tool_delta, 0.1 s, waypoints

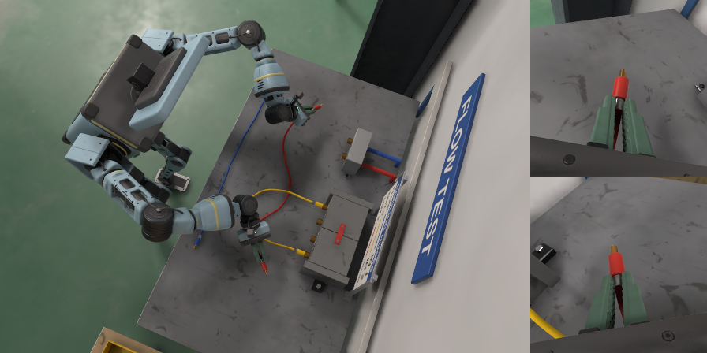R 65 1645 355, 30 56 -77, -93 0 -36, 10. L 266 1644 966, 71 56 43, 52 0 -86, 10. Base. Camera 1737, 4 93 38, 100 -5 0

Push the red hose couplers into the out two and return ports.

R499489491508500495490 L502510495492500505490 B500501500
